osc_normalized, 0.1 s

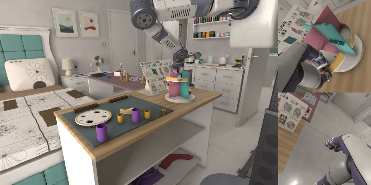R 369 -390 543, 0 0 -100, 100 0 0, 96, tips 15 -12 123, 21 106 124, 4 106 125, -13 107 122, -28 104 102. L 389 155 191, 12 -6 -99, -71 69 -13, 0, tips 15 -38 123, 23 -52 125, 6 -51 125, -10 -42 56, -22 -41 51. Base. Camera -324 876 403, 82 -49 -29, -51 -86 -3

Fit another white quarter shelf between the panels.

[0.000, 0.000, 0.000, 0.000, 0.000, 0.000, -1.00, 0.000, 0.000, 0.000, 0.000, 0.000, 0.000, 0.000, 0.000, 0.000, 0.000, 0.000, 0.000, 0.000, 0.000, 0.000, 0.047, -0.073, -0.033, -0.004, 0.002, -0.017, 1.00, 0.000, 0.000, 0.000, 0.000, 0.000, 0.000, 0.000, 0.000, 0.000, 0.000, 0.000, 0.000, 0.000, 0.000, 0.000, 0.000, 0.000, 0.000]
